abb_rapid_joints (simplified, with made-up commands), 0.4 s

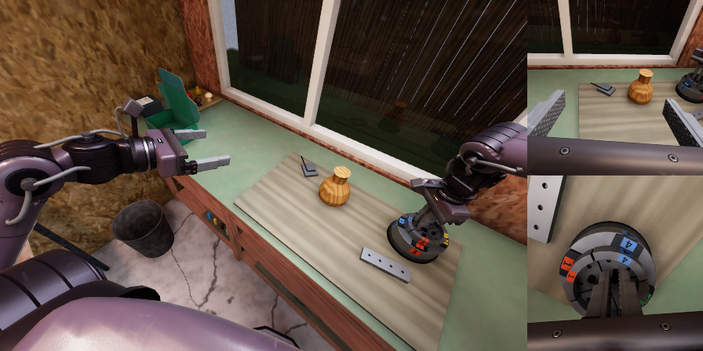R joints 112 33 -134 78 -63 24 -155, 572 -281 115, -1 0 -100, 95 31 -1, 8. L joints -33 45 62 144 -60 9 -99, 421 271 337, 79 -53 -31, -55 -84 4, 110. Torso joints 762. Base. Camera 129 30 632, 63 25 -74, 37 -93 0
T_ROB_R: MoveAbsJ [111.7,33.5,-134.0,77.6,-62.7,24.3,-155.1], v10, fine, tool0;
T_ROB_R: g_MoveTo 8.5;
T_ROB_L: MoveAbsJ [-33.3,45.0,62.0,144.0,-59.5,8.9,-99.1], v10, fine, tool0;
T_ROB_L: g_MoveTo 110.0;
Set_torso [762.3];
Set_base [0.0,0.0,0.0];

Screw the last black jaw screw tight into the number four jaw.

T_ROB_R: MoveAbsJ [110.5,33.4,-134.1,77.3,-61.8,23.6,-154.9], v30, fine, tool0;
T_ROB_R: g_MoveTo 0.4;
